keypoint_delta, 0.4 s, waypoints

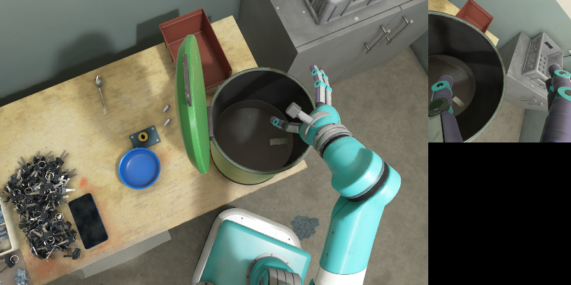R 156 600 210, -25 60 76, 57 -55 62, 106, tips 0 -64 122, 10 63 123, -10 63 123. Camera 1041, 0 98 20, 100 0 0

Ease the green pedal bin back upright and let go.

done
